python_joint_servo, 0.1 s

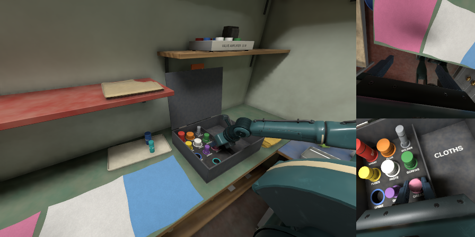R joints 73 97 -93 113 64 -41 -145, 426 -489 54, 56 -6 -82, -11 -99 0, 30. L joints 110 70 -91 129 -73 100 -120, 330 269 210, 0 0 -100, 0 -100 0, 110. Torso joints 367. Base. Head -33 30. Camera 105 -49 498, 73 -47 -50, -55 -84 0
right.servo_j([1.276, 1.694, -1.621, 1.972, 1.112, -0.709, -2.525])
right.gripper.move(0.030)
left.servo_j([1.922, 1.230, -1.586, 2.250, -1.279, 1.739, -2.096])
left.gripper.move(0.110)
torso.move(0.367)
base.move(0.000, 0.000, 0.000)
head.move(-0.577, 0.524)

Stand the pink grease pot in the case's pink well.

right.servo_j([1.269, 1.690, -1.628, 1.969, 1.098, -0.698, -2.513])
right.gripper.move(0.024)
head.move(-0.577, 0.526)
